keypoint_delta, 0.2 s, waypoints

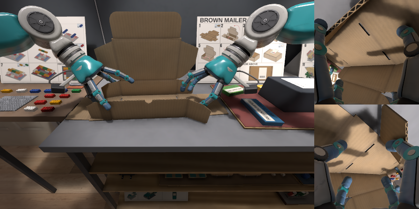R 119 187 310, -57 82 -2, -82 -57 -4, 81, tips 0 -48 123, 47 0 123, 0 47 123, -47 0 123. L -141 188 323, 58 82 2, -81 57 -14, 126, tips 0 65 124, 77 0 121, 0 -74 123, -77 0 121. Base. Head 0 36. Camera 241, 0 58 81, 100 0 0

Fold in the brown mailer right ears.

R479508496477493505488478515i502500500m500500500r500500500 L498516500508499496504493498t500508497i496500501m500500500r504500502 B500500500 E500500
